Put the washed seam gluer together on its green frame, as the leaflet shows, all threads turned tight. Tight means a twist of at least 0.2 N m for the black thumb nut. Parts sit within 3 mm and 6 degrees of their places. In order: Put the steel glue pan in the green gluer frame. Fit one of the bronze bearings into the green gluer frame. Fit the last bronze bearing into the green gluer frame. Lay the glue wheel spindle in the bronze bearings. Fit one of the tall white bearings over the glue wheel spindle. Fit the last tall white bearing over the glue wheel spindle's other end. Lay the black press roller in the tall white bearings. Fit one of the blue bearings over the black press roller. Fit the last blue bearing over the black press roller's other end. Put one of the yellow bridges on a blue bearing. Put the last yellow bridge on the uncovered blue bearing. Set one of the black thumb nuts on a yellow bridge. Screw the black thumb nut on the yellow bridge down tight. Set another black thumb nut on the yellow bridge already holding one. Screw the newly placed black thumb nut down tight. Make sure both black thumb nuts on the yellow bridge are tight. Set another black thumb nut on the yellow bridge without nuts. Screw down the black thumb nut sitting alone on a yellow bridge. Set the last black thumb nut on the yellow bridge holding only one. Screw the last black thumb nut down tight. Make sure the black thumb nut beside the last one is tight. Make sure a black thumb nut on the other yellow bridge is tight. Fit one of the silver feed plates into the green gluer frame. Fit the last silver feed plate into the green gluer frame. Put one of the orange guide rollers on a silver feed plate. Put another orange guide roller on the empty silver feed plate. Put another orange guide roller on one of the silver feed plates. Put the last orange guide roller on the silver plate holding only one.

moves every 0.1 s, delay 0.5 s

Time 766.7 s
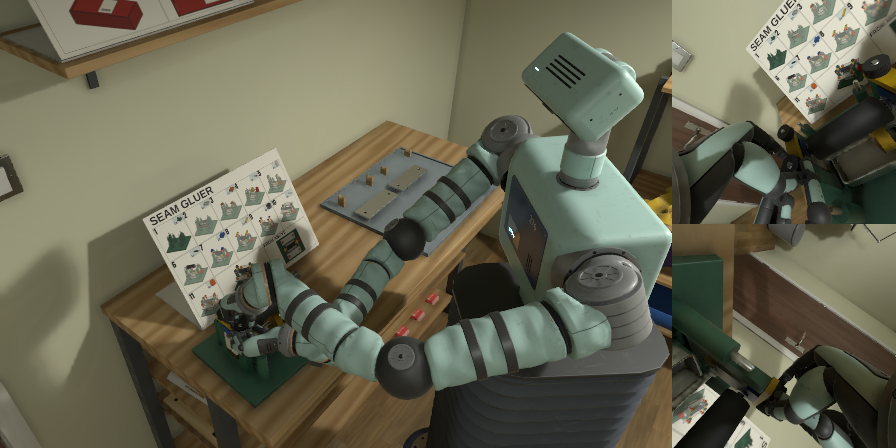C538 R451711436443524579419500442014t511519605i513555604m505537553e537681473 L451709437500600500589500455013t517478604i512443605m505462553e527664377

Rt500501500i499499500m500500505 L502498500500499500500m500500505
R501498502499493500500e492502518 L502498500500493500500m500501504
R502498503500485500500i500499500 L501499501500486500500
R504499504500482500500m500500501 L501499502500482500500
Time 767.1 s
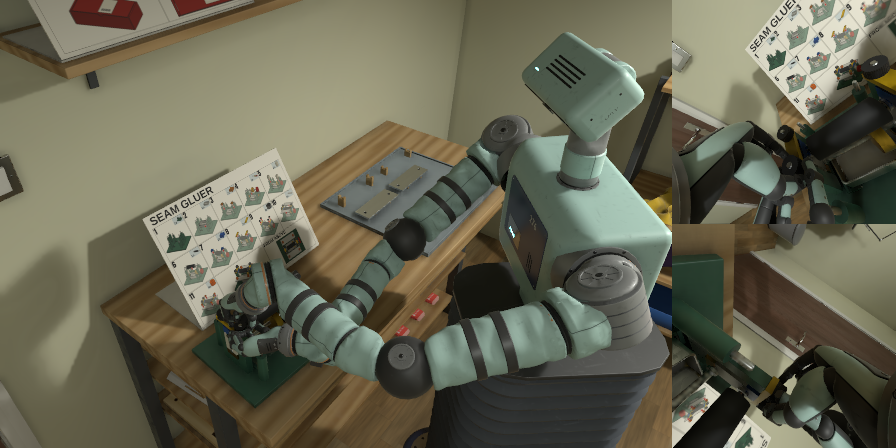C538 R451711436444524579419500442022t512515604i513562605m505537556e537681473 L451709437500600500589500455021t516484604i512437605m505463555e527664377

R504498504500482500500e489503541 L502498502500481500500m500500501e497496508
R503498504500481500500 L502498501499482500500
R502498503500481500500t500501500 L501498500499482500500
R502498503500481500500 L501498500500481500500
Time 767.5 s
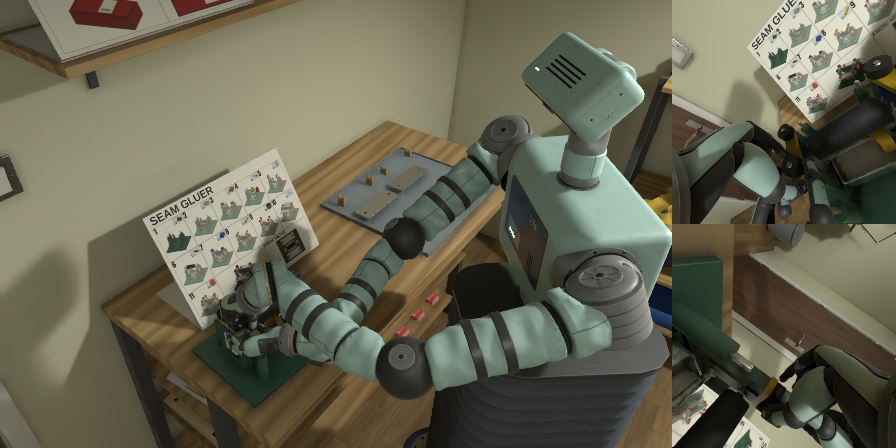C538 R451710435440524577421500439022t512515604i512563605m505537561e536682476 L451709436500600500591500459022t513484604i512437605m505463561e527664377

R502498503500481500500 L501498500500481501500
R502498503500481500500 L502498500500482501500
R502498503500482500500 L502498501500483500500
R502499503500488500500 L501498500500489500500
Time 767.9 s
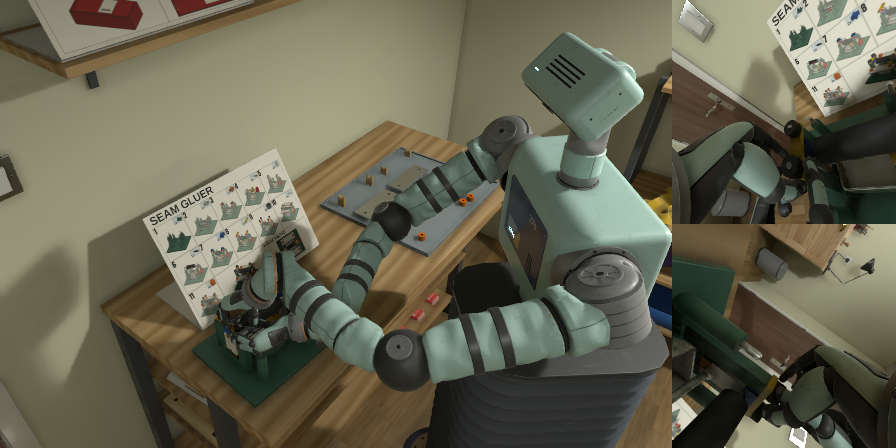C538 R452711436420524554444500417021t512515604i513563605m505536562e531683499 L451709437500600500599500489021t513484604i512437605m505464562e526662381

hold
R501498499
Rt500502500i500498500 L502498499500500500500t499498500i500503500
Rt500504500i500495500 Lt499495500i500506500
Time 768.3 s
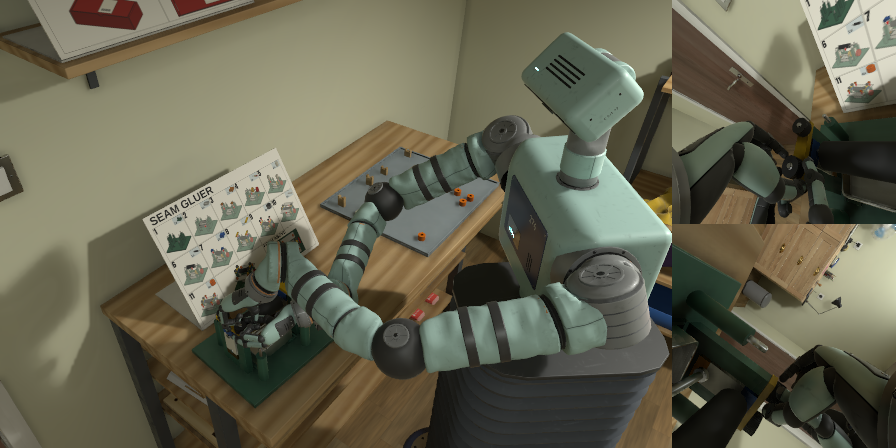C538 R452711436408524530469500405021t512516604i513563605m505536562e528679512 L451709437500600500598500518021t513484604i512437605m505464562e526662387

Rt500504500 Li500506500
Rt500504500i500495500 Lt500495500i500506500
Rt500504500i500495500 Lt500496500i500506500
Ri500495500 Lt500496500i500502500
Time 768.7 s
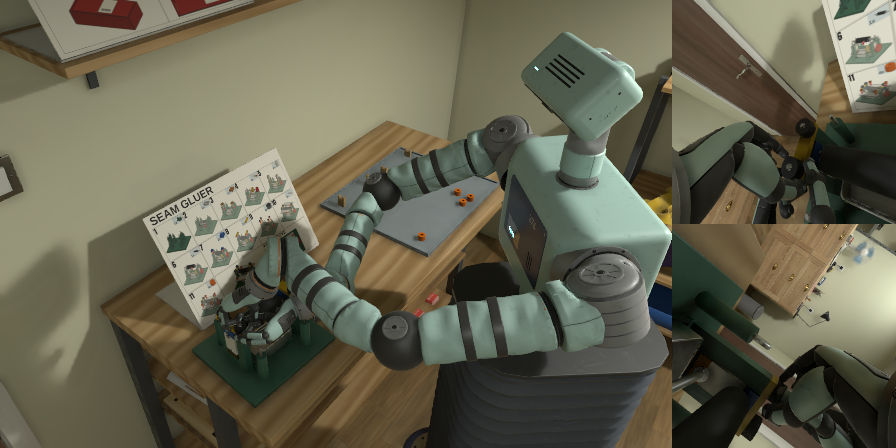C538 R452711437406524523476500403021t512516604i513563605m505536562e528678513 L451709437500600500597500524021t513484604i512437605m505464562e526662388

Rt500499500i500499500 Lt501488497i502514496m500500499
Rt501513497i502487496m500500499 Lt503474490i505527488m500500498
Rt503527490i505474489m500500497 Lt505463481i508537478m500500497
Rt505537482i507465480 Lm500500497
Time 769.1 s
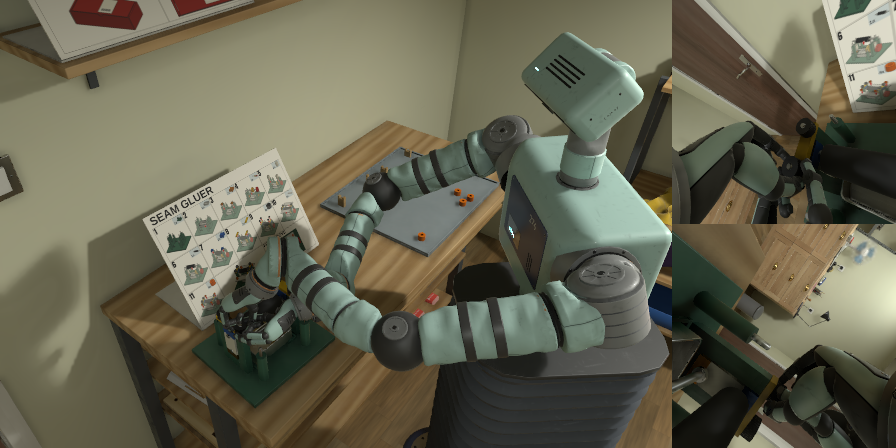C538 R452711437406524523476500403015t513520604i513558605m505536562e528678513 L451709437500600500597500524014t513480604i512443606m505464562e526662388

Rm500500497 Lt504463481i508537478m500500497
R501498499500505500500t505537481i508465480m500500497 L501498500500505500500t504464481m500500497
R501498498500510500500e501505484 L501499500500510500500
R501498498500512500500m500500497 L502499499500512500500m500500497
R500498498500513501500 L502498500500513500500
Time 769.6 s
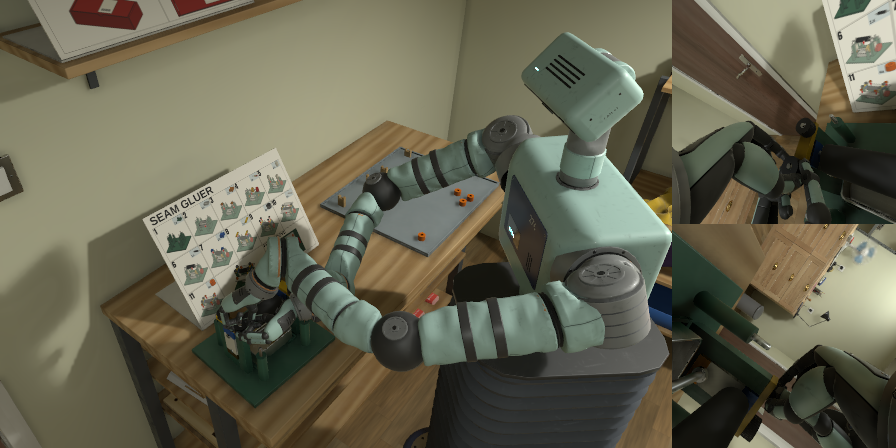C538 R452711437406524523476500403010t513523604i513554605m505537560e528678513 L451709437500600500597500524009t513477604i513446605m505464559e526662388

R500498498500514501500 L501498501500513500500
R501498499500514500500i507467481m500500498 L501498501500513500500m500499498
R500498499500513500500 L501498501500513500500
R498499500500513500500 L501499502500513500500t498465481
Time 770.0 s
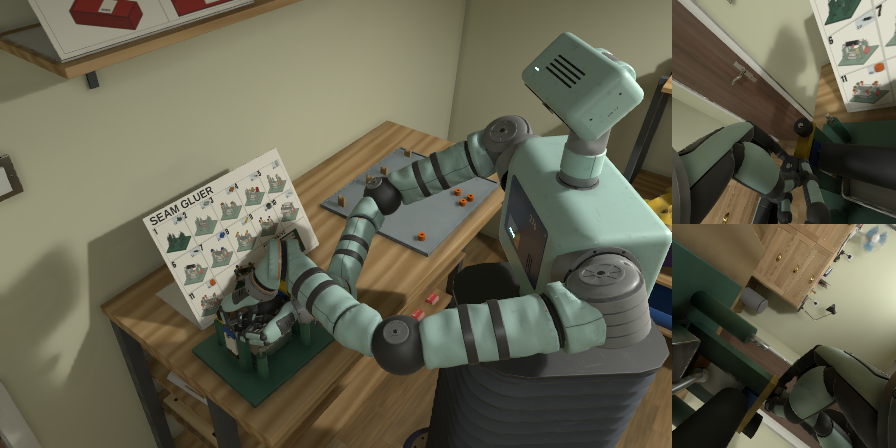C538 R452711436409524534465500406010t513522604i513553605m505537556e528680509 L451709437500600500599500512009t515476604i513446605m506463556e526663385

R499499501500514500500t505539480m500501499 L501499503500513500500
R499499501500513500500 L501498504501513500500
R499499502500508500500 L501498504501508500500
Ri506470483 L502498504500503500500
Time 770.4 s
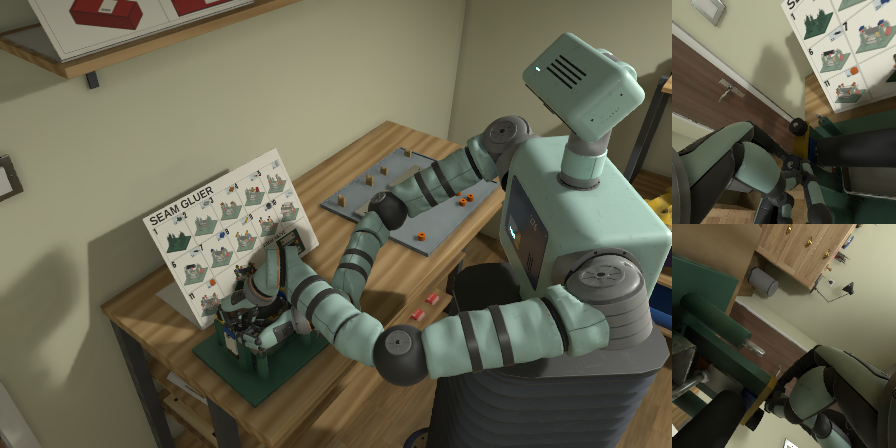C538 R452710436417524551448500415010t513522604i513552604m505537554e531684499 L451709436500600499600500493009t517476604i513446605m506463553e526663381

Rt505536481i506472484 Lt498466483i508537478
hold
R501499502 L501499502500500500500
hold
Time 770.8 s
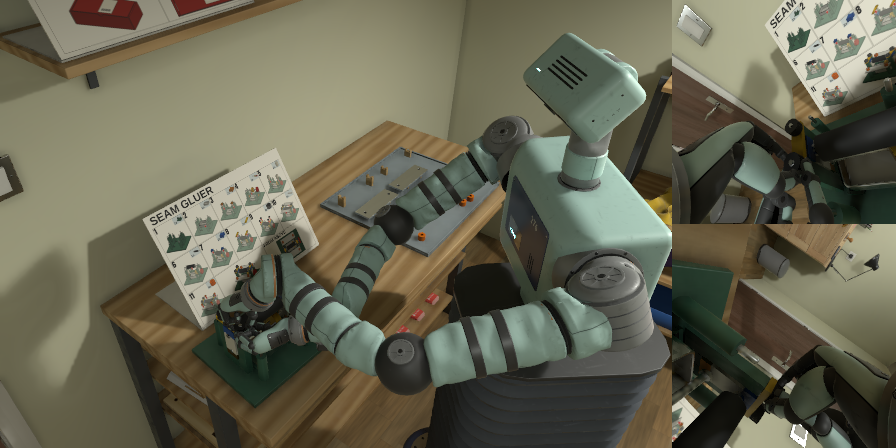C538 R452710435427524564434500425008t513523604i514550604m505538553e533685489 L451709435500600500597500477008t517475604i513446605m506462553e526663378

R499498503t504533483i506470483
hold
R501499501 L501499501500500500500t497466482
Lt504471485i507535478
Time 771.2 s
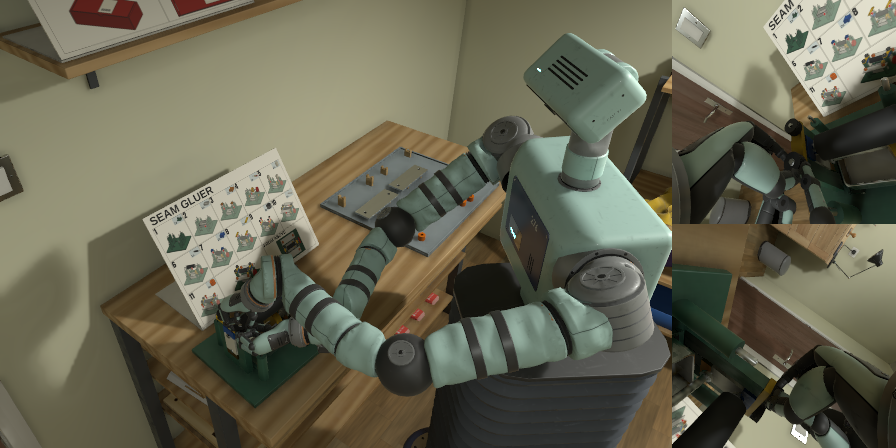C538 R453711435427524564434500425006t513526603i513551604m505538553e533685488 L451709435499600500597501477008t517475604i513446605m506462553e526663378

R501498502t503529487i505474486 Lt509474485i507532480
Rt503524490i504478489m500500501
Rt502519493i503482492
Rt501511497i501491497 Lt502486494i503516493
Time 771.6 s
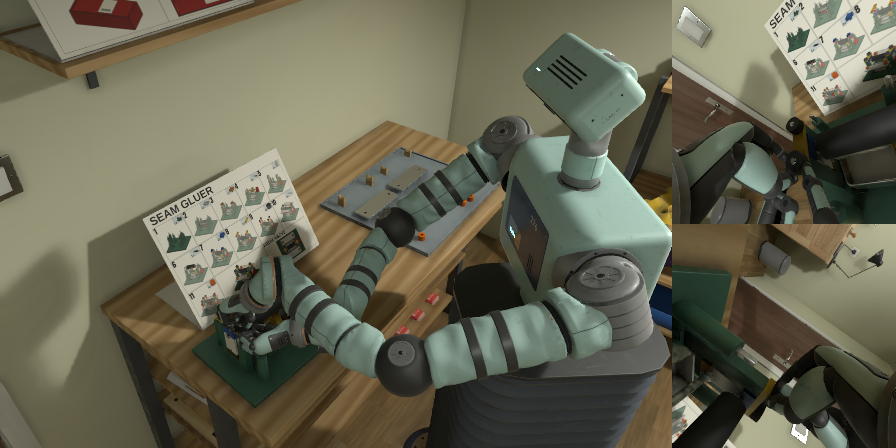C538 R453711435428524565433501425006t513526603i514551604m505538553e534685488 L450709434499600500597501478000t508467602i513450604m506463553e526663378

Rt500501499i500501500m500500499 Lt497501501i500497501
Rt500501499m500500499 Lt497502500i500497500
R501498502t500500499i500502500 Lt498502500i500497500
Rt500499500i500501500 Lt499503500i500498500
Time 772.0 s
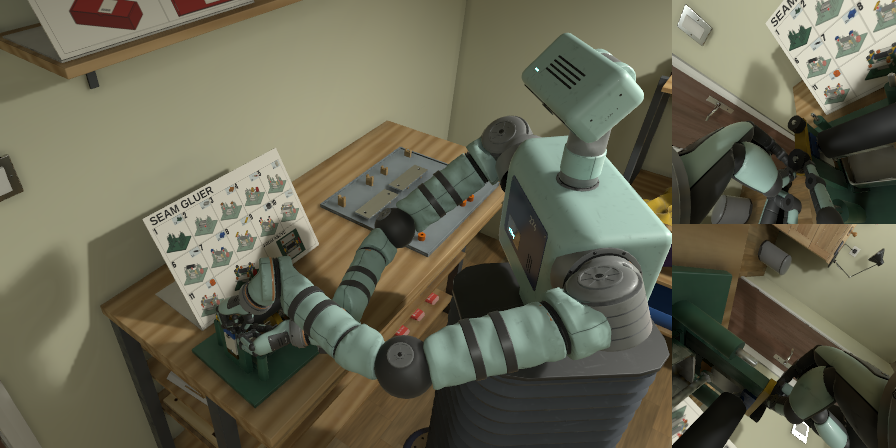C538 R453711434428524565433501425006t513525603i514550604m505538553e534685488 L450709434499600499598501478000t512467601i514453604m506463553e527663377

Rt500498500i500502500 Lt501503500i500499500
Rt501492501i500509501m500499504 Lt504512502i500492500m500500502
Rt500491501i499511500m500499506 L502498502t506516502i500489500m500501506
Rt500494501i499507500m500499506 Lt507516502m500502506
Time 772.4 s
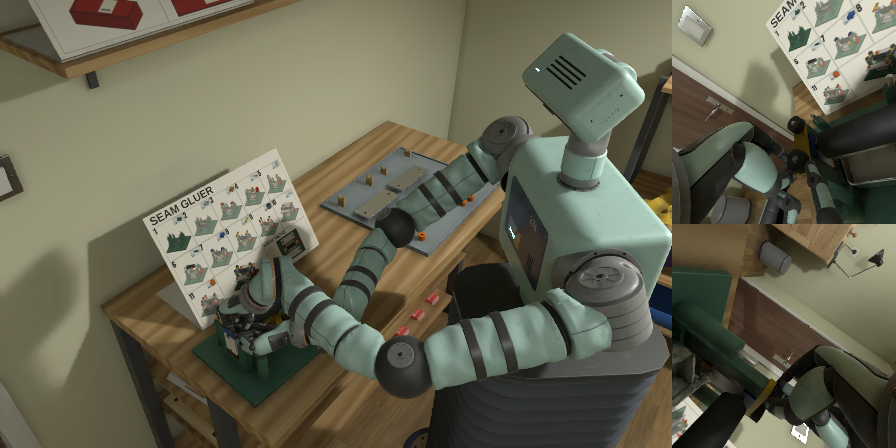C538 R453711435427524564434500425010t513523603i513553605m505538553e534685488 L450709435499600500597501478002t507469602i513447605m506463553e526663377

Rt500498500m500500506 Lt505513501i500497500m500501506
Rm500500506 Lt503509500i500501500m500500504
Rt500501500 Lt500501500
Rm500500501 Lt498495500
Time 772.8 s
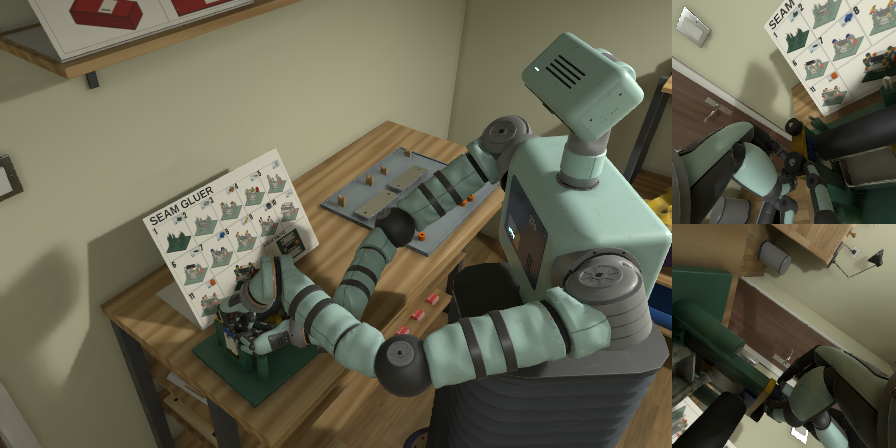C538 R453711435427524564434500425019t513517604i513561605m506537556e534685488 L450709436499600500597501477015t510478603i513439605m506463555e526663378

hold
hold
Lt499498500
hold
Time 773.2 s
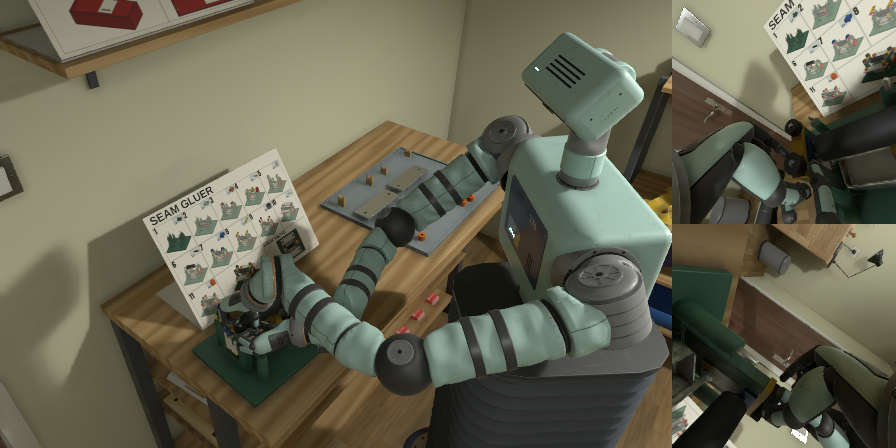C538 R453711435427524564434500425022t513515604i512564605m506536563e534685488 L450709436499600500597501477028t515491604i513437605m506464562e526663378

hold
hold
R501498502 L501498502500501500500
hold
L502498501500501499500
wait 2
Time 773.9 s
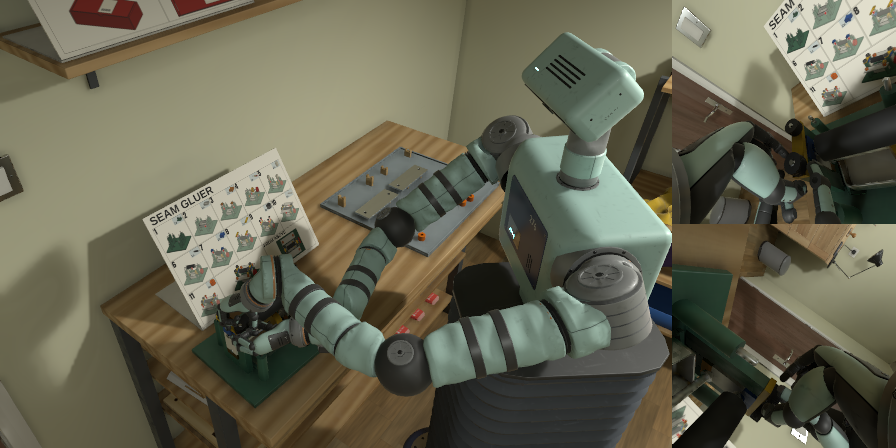C538 R453711435427524564434500425022t513515604i512563605m506536563e534685488 L450709435499600500597501477022t513485604i513437605m506464562e526663378

hold
R499498503t500504500i501496500m500500499 L502499502t500496500i500504500
R497498505t500501500i500499500m499500500 L502498504500499501500t500499500i500501500
R498498505500494500500t500505500i500495500m500500499 L502498504500493501500t500495500i500505500
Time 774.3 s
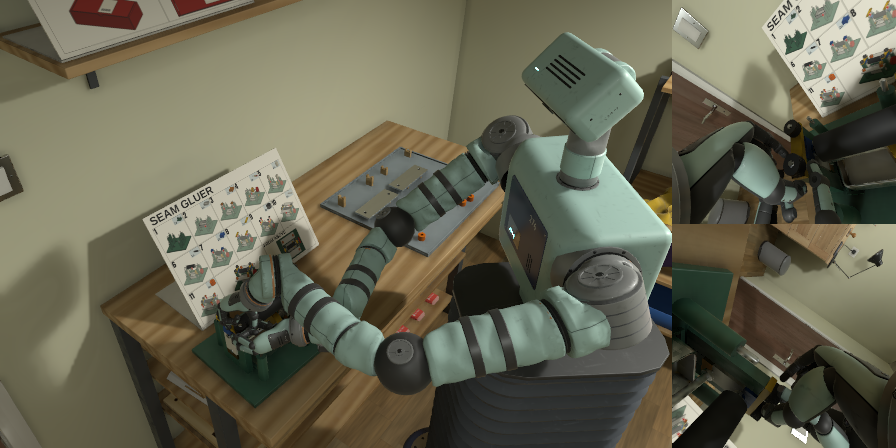C538 R453711435427524564434500425022t513515604i512563605m506536563e533685489 L450709436500600500597500476022t513485604i513437605m506464562e526663378

R501498503500487501500t500499500i500501500m500500501 L502498502500487500500t500501500i500498500
R502499503499484501500 L501498501500485500500i500498500
R502499503500484500500m500500501 L501498501500484500500
R502498503500484500500 L502498501500484500500
R502498503500484500500 L502498500500484500500
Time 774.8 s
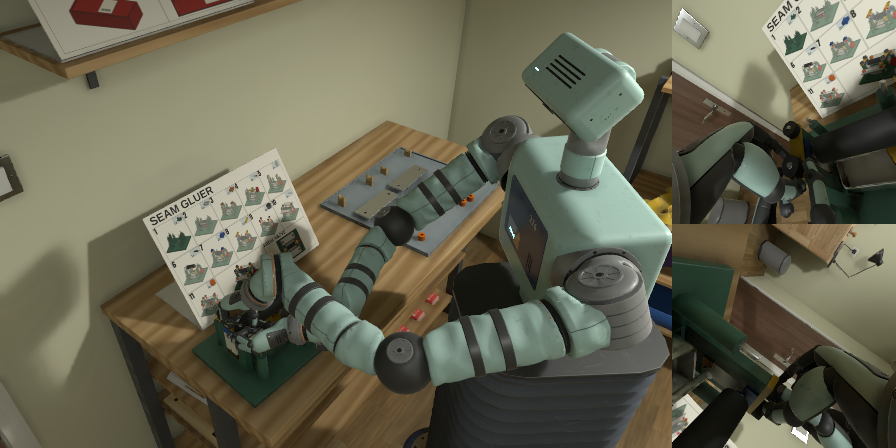C538 R451710436425524562437501423018t513518604i513561605m505536562e533685492 L451709437500600500598500480019t513483604i513439605m506464562e526663379

R502498503500484500500 L502499500500484500500
R502498502500485500500e493486520 L501499499499486501500
R501498501500491500500 L501498500499491501500
L502498500500497500500
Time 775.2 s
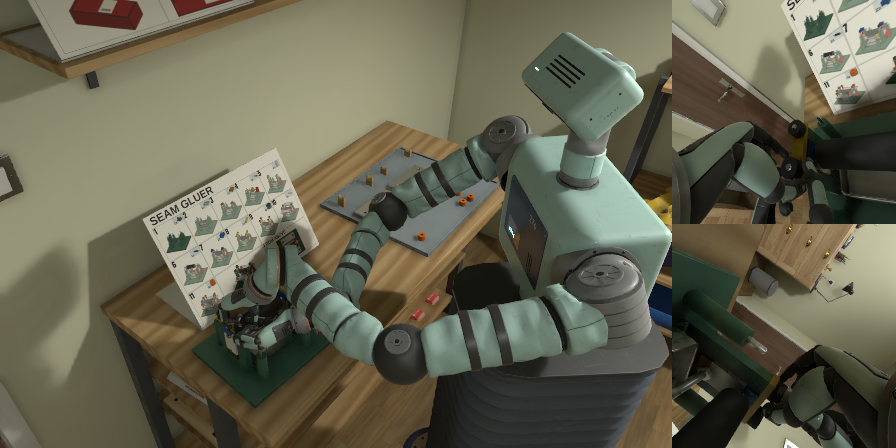C538 R452711437412524541457500410020t513517604i513562605m505536563e530683505 L451709437500600500600500504021t513484604i513438605m506464562e526663383

hold
Rt500502500i500498500 Lt500498500i500502500
Rt500505500i500496500 Lt500495500i500504500
Li500504500
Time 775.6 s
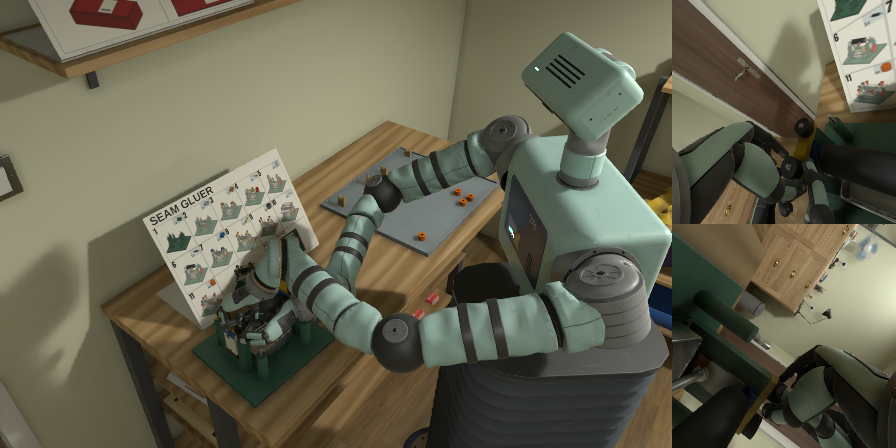C538 R452710437406524523476500403020t513516604i513562605m505536563e528678514 L451709437500600500597500524021t513484604i513437605m506464562e526663388

Rt500504500i500496500 Lt500496500i500504500
Rt500503500i500497500 Lt500497500i500504500
Rt500503500i500496500 Lt500497500i500504500
Rt500498500 Lt500497500i500499500
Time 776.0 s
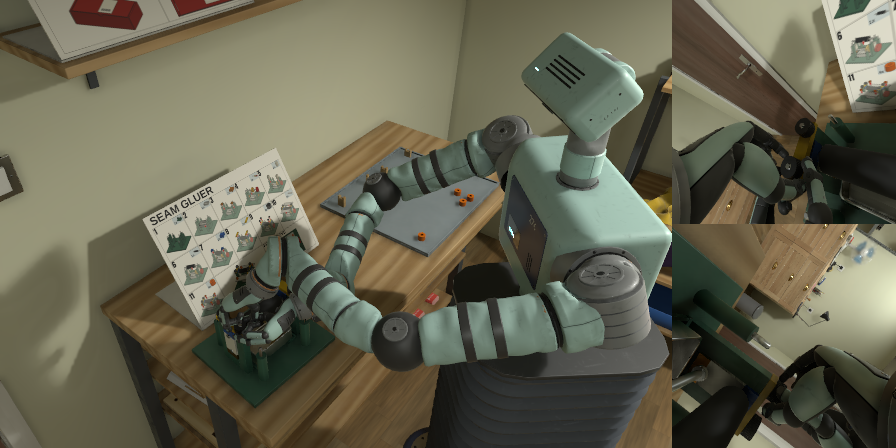C538 R452710437406524523476500403017t513518604i513561605m505536563e528678514 L451709437500600500597500524018t513482604i513439605m506464562e526663388

Rt500507499i500494499m500500499 Lt500494499i501507499
Rt502522493i503480493m500500498 Lt502480493i504522492m500500498
Rt504535484i506469484m500500497 Lt504467485i506533484m500500497
R501499500500501500500t504536482i506467482m500500497 L501498500500501500500t504465482i506535480
R501499499500505500500t505537481i507466481m500500497 L501498500500506500500t504464482i505535480m500500497
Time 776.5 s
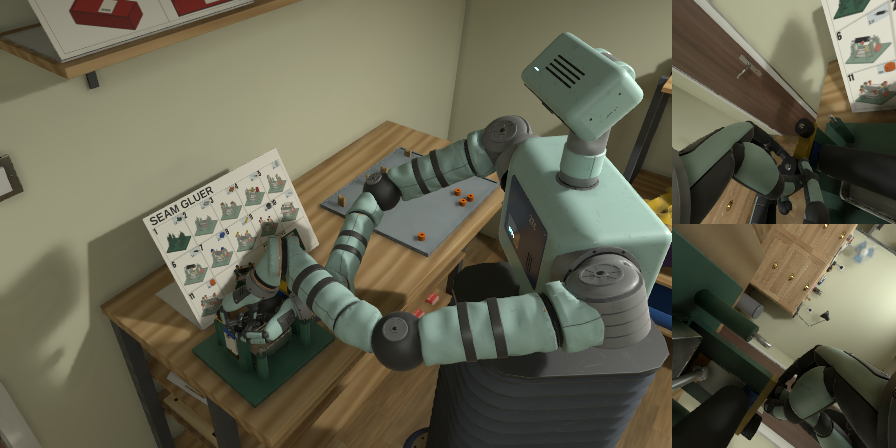C538 R452710437406524523476500403012t513521604i513556605m505536563e528678514 L451709437500600500597500524012t513478604i513443605m506464562e526663388

R501499498500510500500i507466481m500500497 L501498500500510500500
R501499498500513500500 L501498500500512500500m500500497
R501498498500513500500m500500497 L501498500500513500500t503464481
R501498498500513500500 L501498500500513500500
R501498499500513500500 L501498501500513500500m500500498
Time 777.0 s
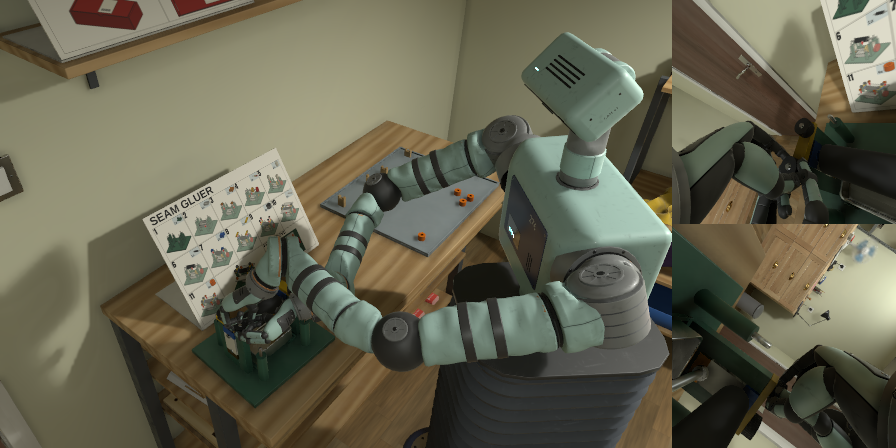C538 R452711437406524526473500404009t513524604i513555605m505536559e528679512 L451709437500600500598500521009t514476604i513445605m506464559e526663387

R501498499500514500500i507468483m500500498 L502498501500513500500
R502498498500514500500 L502498501501513500500
R502498497500513500500 L501498499501513500500m500499498
R502498497500513500500i507466482m500501499 L502498499500512500500e500497495
